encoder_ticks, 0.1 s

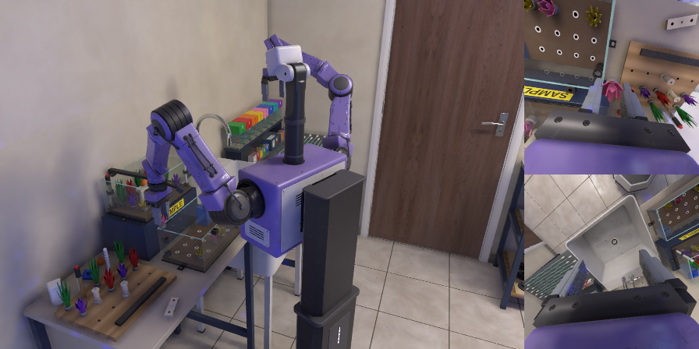R joints 160 37 39 68 77 145 137, 473 -347 538, 0 0 -100, 0 100 0, 94. L joints 157 15 5 116 -11 -50 52, 450 261 195, 0 1 -100, -37 93 1, 34. Torso joints 786. Base. Camera -699 858 929, 66 -63 -41, -70 -72 -1
3869,2466,2490,2818,2928,3703,3603,94,3829,2224,2108,3373,1920,1474,2644,34,786,0,0,2048

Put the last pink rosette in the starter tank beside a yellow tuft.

3868,2466,2491,2817,2928,3703,3603,94,3796,2149,2202,3335,1977,1459,2714,30,786,0,0,2048
